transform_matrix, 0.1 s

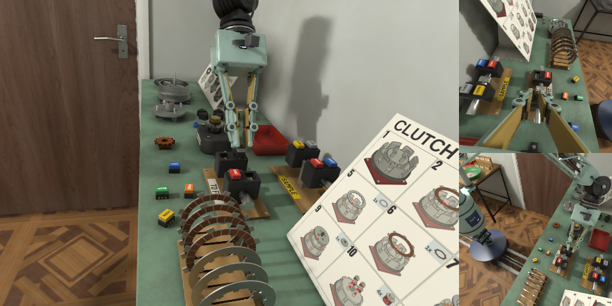R 996 32 121, -1 -55 -83, -100 0 0, 17. Camera 783 -545 403, 28 84 -47, 96 -25 11
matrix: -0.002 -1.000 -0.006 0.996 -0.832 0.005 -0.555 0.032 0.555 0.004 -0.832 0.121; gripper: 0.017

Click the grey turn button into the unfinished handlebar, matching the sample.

matrix: -0.002 -1.000 -0.003 0.996 -0.834 0.004 -0.552 0.032 0.552 0.002 -0.834 0.110; gripper: 0.000
